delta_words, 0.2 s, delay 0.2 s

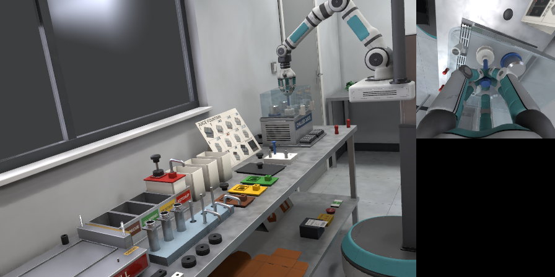R 440 301 2336, 0 100 2, -35 -2 94, 7, tips 0 -12 145, 10 -3 147, 6 10 146, -7 9 146, -11 -4 147. Base. Camera 616, -3 21 98, 99 14 0

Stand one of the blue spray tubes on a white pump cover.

R down 11 close 7t500508495i481505487m492491493r508488492l515506490 B500500500
